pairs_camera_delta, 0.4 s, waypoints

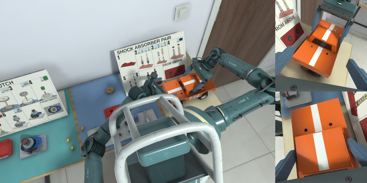R 290 -52 1066, -48 62 63, -33 -79 52, 105. L 149 -22 975, 73 -17 66, 58 67 -46, 110. Base. Camera 1832, -5 -53 -85

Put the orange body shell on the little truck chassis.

R: position x=-3 y=+17 z=+22 rotation rx=-1.6 ry=-0.7 rz=+0.8 grip=-2 | base forward=+0 left=+0 turn_left=+0.0
